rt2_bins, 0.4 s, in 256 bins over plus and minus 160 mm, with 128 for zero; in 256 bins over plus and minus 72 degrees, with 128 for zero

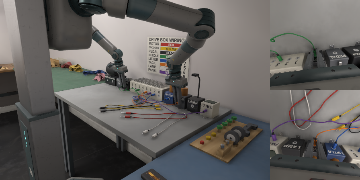R 628 -239 46, 24 0 -97, 0 100 0, 13. L 625 301 47, 23 0 -97, 0 100 0, 13. Base. Camera -339 -924 460, 64 72 -28, 75 -66 0

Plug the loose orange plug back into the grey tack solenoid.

0 127 129 128 128 128 128 210 127 128 128 128 128 128 200 128 128 128
